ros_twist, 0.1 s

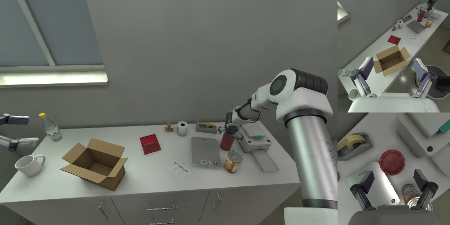R 623 -533 127, 30 -35 -89, -77 -64 0, 96. L 549 277 457, 46 -68 -58, -87 -48 -12, 96. Camera 140 -24 764, 76 -22 -61, -27 -96 0

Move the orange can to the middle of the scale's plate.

right_twist: {linear: {x: -0.209, y: 0.081, z: 0.018}, angular: {x: 0.04, y: 0.05, z: 0.24}}
right_gripper: {position: 0.096}
left_twist: {linear: {x: -0.003, y: 0.003, z: 0.001}, angular: {x: 0.00, y: 0.00, z: 0.00}}
left_gripper: {position: 0.096}
